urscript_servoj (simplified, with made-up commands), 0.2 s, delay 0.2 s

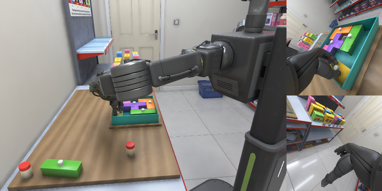R joints 122 92 -107 133 -105 74 -137, 417 -336 242, 0 0 -100, 100 0 0, 81, tips 13 -10 103, 18 89 104, 3 90 105, -11 90 102, -24 88 86. L joints 90 103 -109 106 119 -50 -63, 361 441 73, 0 0 -100, -64 77 0, 18, tips 13 -24 105, 20 -54 105, 6 -55 105, -8 -34 55, -18 -33 50. Torso joints 691. Base. Camera -367 704 490, 80 -45 -40, -49 -87 -2
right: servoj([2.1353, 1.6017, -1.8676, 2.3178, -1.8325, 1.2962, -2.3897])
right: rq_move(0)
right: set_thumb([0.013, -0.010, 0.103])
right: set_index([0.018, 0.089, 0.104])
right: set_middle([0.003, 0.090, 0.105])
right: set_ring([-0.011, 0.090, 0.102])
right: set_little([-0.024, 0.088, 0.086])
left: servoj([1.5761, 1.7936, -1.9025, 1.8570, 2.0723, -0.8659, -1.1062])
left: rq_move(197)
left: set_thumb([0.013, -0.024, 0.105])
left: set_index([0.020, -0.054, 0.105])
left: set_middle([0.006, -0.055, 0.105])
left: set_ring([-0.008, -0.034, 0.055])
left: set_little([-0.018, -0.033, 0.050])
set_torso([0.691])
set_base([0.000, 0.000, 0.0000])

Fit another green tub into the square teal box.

right: servoj([2.1353, 1.6005, -1.8676, 2.3169, -1.8322, 1.2962, -2.3895])
left: servoj([1.5758, 1.7921, -1.9049, 1.8558, 2.0747, -0.8633, -1.1086])
left: rq_move(255)
left: set_thumb([0.013, -0.032, 0.104])
left: set_index([0.020, -0.047, 0.105])
left: set_middle([0.006, -0.046, 0.105])
left: set_ring([-0.009, -0.034, 0.055])
left: set_little([-0.017, -0.033, 0.050])
set_base([0.000, 0.000, 0.0001])
